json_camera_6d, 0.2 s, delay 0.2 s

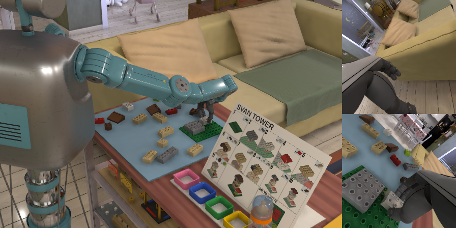R 150 17 1991, 0 87 50, -58 -41 71, 26, tips 15 25 124, 21 66 125, 4 66 125. L -470 -236 2207, -1 87 50, -27 48 -83, 73, tips 15 -3 124, 21 -91 125, 4 -91 125. Base. Camera 1852, 1 -87 -50
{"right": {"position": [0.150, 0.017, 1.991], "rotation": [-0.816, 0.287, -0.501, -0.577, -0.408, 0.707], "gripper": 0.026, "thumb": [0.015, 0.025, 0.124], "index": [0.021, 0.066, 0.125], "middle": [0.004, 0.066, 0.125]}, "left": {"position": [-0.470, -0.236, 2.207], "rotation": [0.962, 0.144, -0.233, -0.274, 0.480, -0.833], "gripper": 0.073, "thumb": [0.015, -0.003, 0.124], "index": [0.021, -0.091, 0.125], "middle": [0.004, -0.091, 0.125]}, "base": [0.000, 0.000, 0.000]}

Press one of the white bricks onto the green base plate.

{"right": {"position": [0.150, 0.022, 1.994], "rotation": [-0.813, 0.291, -0.504, -0.582, -0.408, 0.704], "gripper": 0.011, "thumb": [0.016, 0.047, 0.118], "index": [0.021, 0.053, 0.121], "middle": [0.004, 0.058, 0.123]}, "left": {"position": [-0.470, -0.236, 2.207], "rotation": [0.962, 0.144, -0.233, -0.274, 0.480, -0.833], "gripper": 0.073, "thumb": [0.015, -0.002, 0.124], "index": [0.021, -0.091, 0.125], "middle": [0.004, -0.091, 0.125]}, "base": [0.000, 0.000, 0.000]}
